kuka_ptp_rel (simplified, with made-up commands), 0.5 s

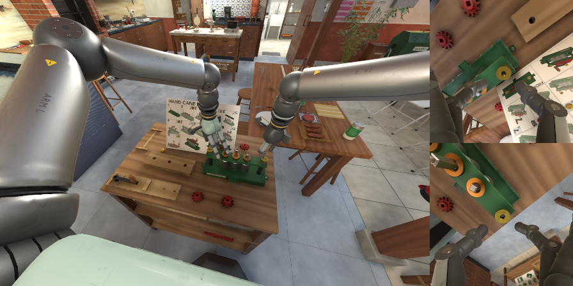R joints 121 16 -130 92 -58 29 -158, 575 -114 203, 0 1 -100, 78 -62 0, 41, tips 0 -30 144, 23 102 129, 0 29 146, -23 103 129. L joints 118 22 -124 92 -65 25 25, 575 138 204, 0 -2 -100, 69 72 -1, 42, tips 0 31 145, 23 -101 131, 0 -29 146, -23 -103 129. Torso joints 747. Base. Camera 135 19 675, 68 15 -72, 22 -98 0

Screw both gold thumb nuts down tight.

R: PTP_REL {A1 -2.20, A2 -0.36, A3 -0.62, A4 -0.68, A5 1.16, A6 -1.67, A7 0.03}
R: GRIP(41.4)
L: PTP_REL {A1 -1.58, A2 -0.33, A3 -0.56, A4 -0.80, A5 0.73, A6 -1.05, A7 -0.57}
